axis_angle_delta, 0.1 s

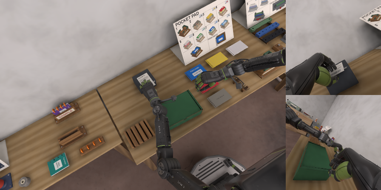R 532 -87 132, 11 47 -88, 41 78 47, 6, tips 15 33 124, 21 55 126, 4 52 126, -12 56 122, -28 60 109. L 747 127 84, 70 -16 -70, -71 -1 -71, 17, tips 15 -30 125, 21 -62 126, 4 -63 126, -12 -64 122, -28 -66 110. Base. Camera 187 324 1070, 46 -12 -88, -49 -86 -15

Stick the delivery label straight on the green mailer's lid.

right position: 0.0 0.0 0.0; gripper: 0.1; thumb: 0.0 0.5 0.0; index: 0.0 -0.4 -0.1; middle: 0.0 -0.1 0.0; ring: 0.0 -0.5 0.0; little: 0.0 -0.6 0.0
left position: -0.2 0.0 0.3; gripper: 0.8; thumb: 0.0 -0.5 0.0; index: 0.0 0.6 0.0; middle: 0.0 0.6 0.0; ring: 0.0 0.5 0.0; little: 0.0 0.6 -0.1
base: 0.0 0.0 0.0
